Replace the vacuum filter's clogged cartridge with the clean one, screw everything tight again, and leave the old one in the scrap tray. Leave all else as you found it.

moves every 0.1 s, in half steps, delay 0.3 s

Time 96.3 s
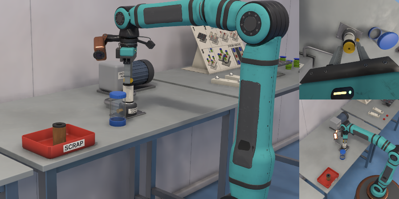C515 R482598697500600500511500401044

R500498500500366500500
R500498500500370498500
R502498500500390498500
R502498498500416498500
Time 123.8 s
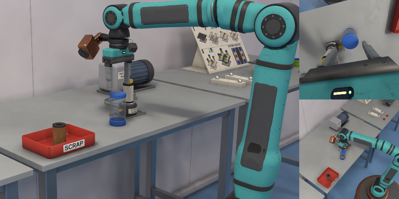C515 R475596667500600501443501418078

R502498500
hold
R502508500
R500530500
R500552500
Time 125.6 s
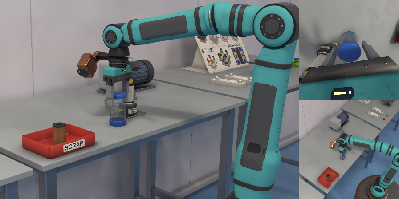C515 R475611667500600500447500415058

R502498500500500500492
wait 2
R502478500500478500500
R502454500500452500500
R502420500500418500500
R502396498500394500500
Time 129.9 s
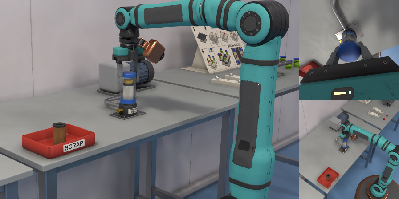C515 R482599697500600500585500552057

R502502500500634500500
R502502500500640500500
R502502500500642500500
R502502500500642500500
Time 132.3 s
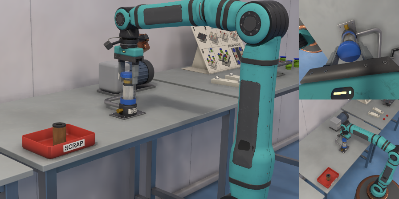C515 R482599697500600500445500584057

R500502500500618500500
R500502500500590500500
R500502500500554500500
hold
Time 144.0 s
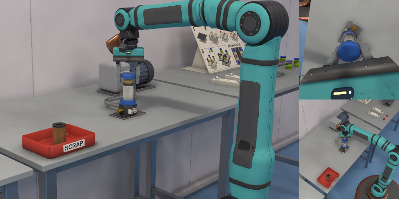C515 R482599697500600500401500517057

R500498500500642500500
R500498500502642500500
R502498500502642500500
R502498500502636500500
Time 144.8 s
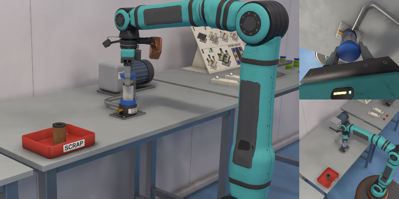C515 R482600697500600500523500597057

hold
hold
hold
R500498500502470500511
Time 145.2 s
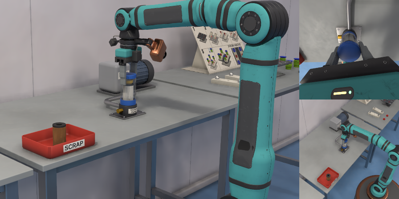C515 R482600697500600500552500585057

R500498500502438500500
R502498500502402500500
R502496498500378500500
R502496498500366500500
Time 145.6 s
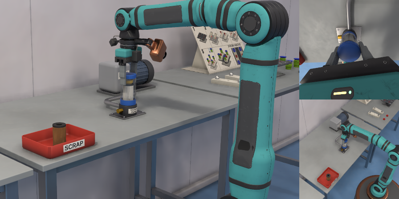C515 R482600697500600500545500589069

R502498498500360500500
R502498500500360500500
R502498500500358502500
R502498500500358502500
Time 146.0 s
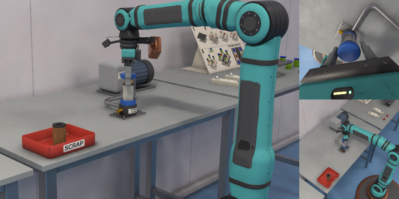C515 R482599697500600500478500598068

R502498498500358502500
R502498498502360502500
R502498498502360502500
R502498500500360500500
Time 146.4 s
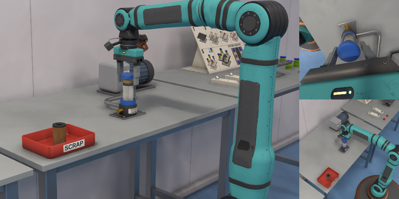C515 R482600698500600499413500549068

R502498500500360500500
R502498500500358500500
R502496498500358500500
R502496498500358500500
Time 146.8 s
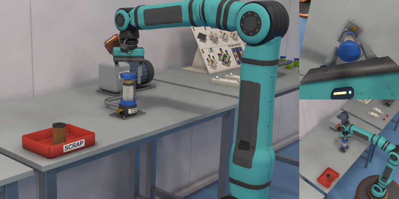C515 R482600697500600500405500470068

R502498500498360500500
R502498500498360500500
R502498500498360500500
R500498498500360500500
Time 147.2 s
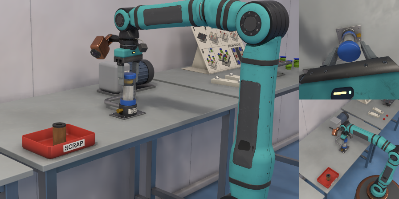C515 R482599697500600501458501409068

R500498498500364500500
R502498498500384500500
R502498500500412500500
R502498500500446500500
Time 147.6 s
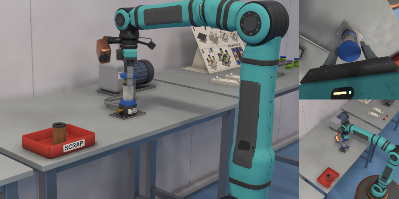C515 R482600697500600500537501407068

R502498500500480498482
R502498498500520498500
R502498498500556500500
R500498498500592500500
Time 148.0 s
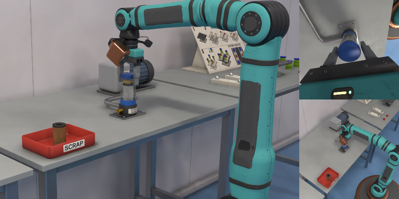C515 R482600697499600501577501436068

R500498498500614500500
R500498500500628500492
R500498500500632500500
R500498500500634500500
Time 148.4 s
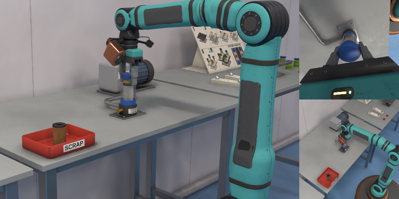C515 R482600697500600500551500414057

R500498500500634502500
R500498500500634502500
R500498500500634502500
R500498500500634502500
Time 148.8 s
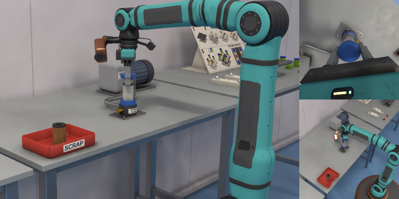C515 R482600697500600500477500403057

R500498500500634502500
R500498500500634502500
R500498500500634502500
R500498500502634502500
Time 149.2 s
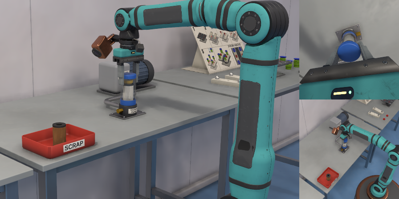C515 R482600697500600500415500447057

R500498500502634500500
R500498500502634500500
R500498500502632500500
R502498500502624500500
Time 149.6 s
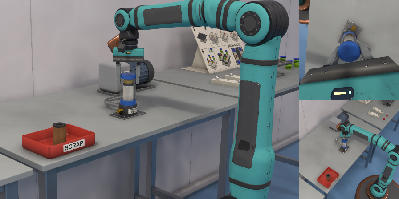C515 R482600697500600500402500522057

R502498500502612500500
R502498500502594500500
R502498500502578500500
R502498500502562500500
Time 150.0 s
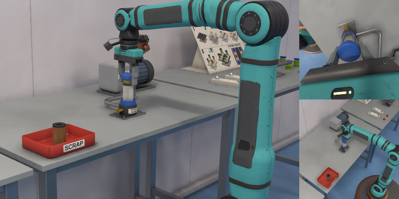C515 R482600697500600500443500582057

R502498500502550500500
R502498500502532500500
R502498500502518500500
hold
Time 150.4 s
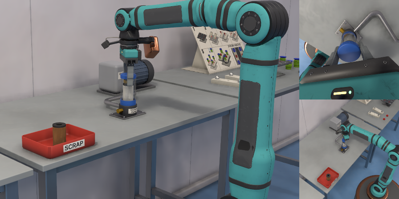C515 R482600697500600500484500599057

hold
hold
R502498500502510500500
R502498500502516500500
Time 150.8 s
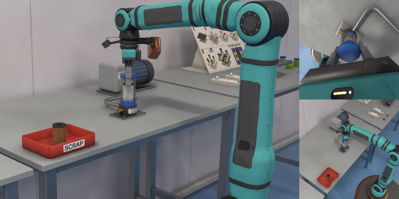C515 R482600697500600500494500600057

R502498500502518500500
R502498500502518500500
hold
hold
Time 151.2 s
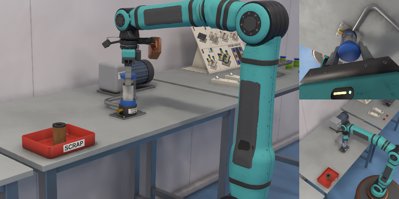C515 R482600697500600500498500600057

hold
hold
R502498500500504500522
hold
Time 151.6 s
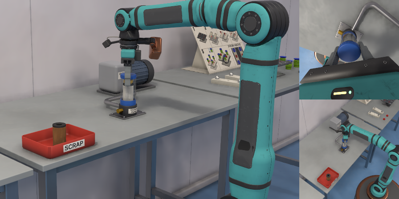C515 R482600697500600500503500600057

hold
hold
hold
hold
R502480498500502500505
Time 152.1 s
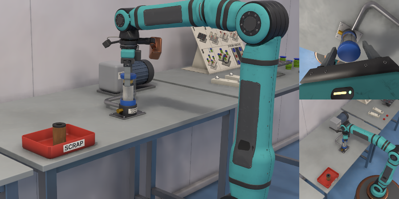C515 R482600698500600500504500600079

R502460498500500500516
R502432498
R500414500500500500510
R500404500
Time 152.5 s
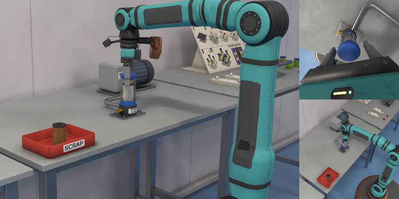C515 R482598697500600500505500600095

R500404500500500500505
R502418498
R502436498
R502462498
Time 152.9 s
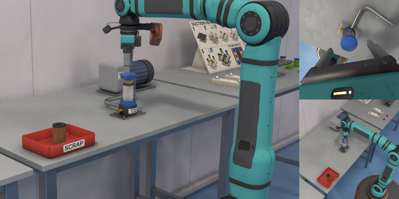C515 R482583698500600500505500600110

hold
hold
hold
hold
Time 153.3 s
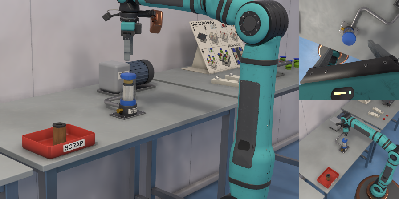C515 R482575697500600500505500600110

hold
hold
hold
hold
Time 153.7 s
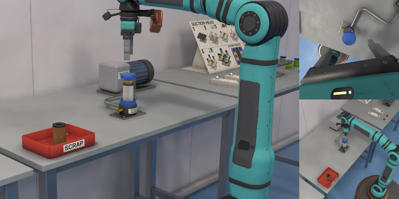C515 R482575697500600500505500600110

hold
hold
hold
hold
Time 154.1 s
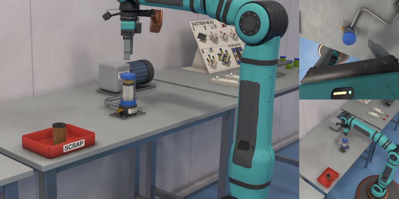C515 R482575697500600500505500600110

done
